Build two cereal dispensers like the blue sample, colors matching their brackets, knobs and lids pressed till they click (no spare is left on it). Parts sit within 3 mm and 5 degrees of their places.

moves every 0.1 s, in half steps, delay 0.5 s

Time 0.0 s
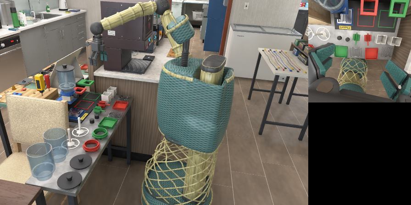C528 R411644657499600500542501591112e515556710

hold
R500496500
R500490500e500490500
R500480500e500480500
R499472498e500470500
R499464498e500464500
R500454500e502458499
R502448499e504456498
R502452499e502458499
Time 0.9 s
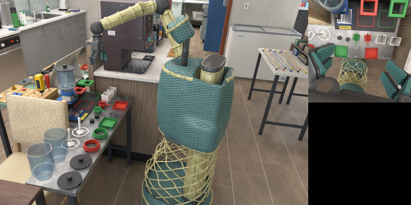C528 R411643657499600500542501591112e515555710

R500456500e500458500
R500458500e498458501
R500458500e500458500
R502460499e500460500
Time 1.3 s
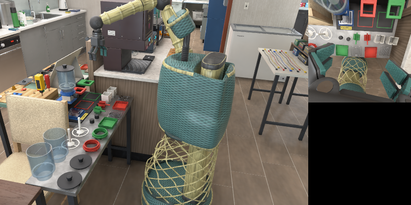C528 R411636657499600500542501591112e515547709

R499460498e500460500
R499460498e498460501
R500458500e500458500
R500458500e500458500
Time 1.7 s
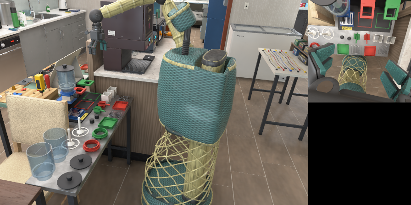C528 R411625657499600500542501591112e516538709

R500458500e500458500
R500460500e500458500
R500458500e500458500
R501456497e500458500
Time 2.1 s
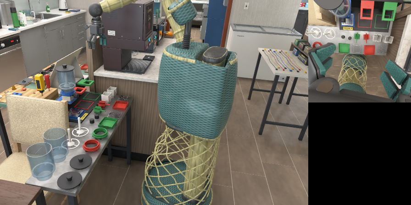C528 R411617657499600500542501591112e516529709

R501460497e500458500
R500458500e500458500
R500458500e500458500
R500456500e500458500
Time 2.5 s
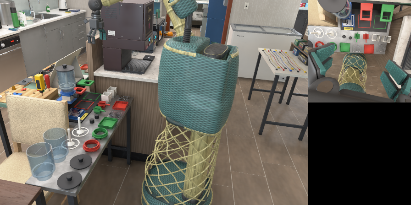C528 R411607657499600500542501591112e516520709

R500458500e500458500
R500458500e500458500
R500460500e500458500
R499460498e500458500
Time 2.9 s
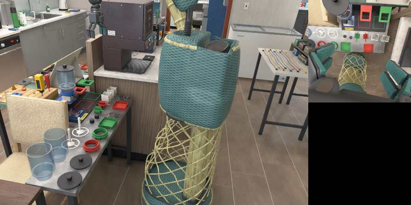C528 R411597657499600500542501591112e516511709

R501464497e498460501
R502474499e496464502
R500484500e498476501
hold
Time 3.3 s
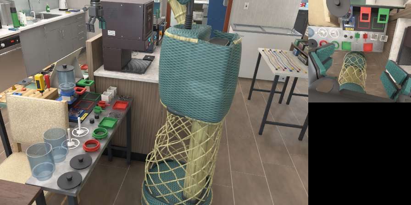C528 R411588657499600500542501591112e516502709

hold
hold
hold
hold
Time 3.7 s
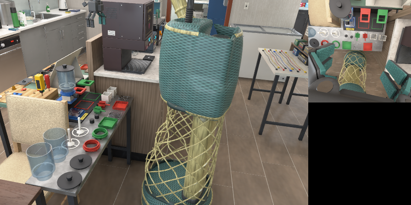C528 R411582657499600500542500591112e515494710

hold
B500500503
B500500508
B500500514
B500500519
B500500525
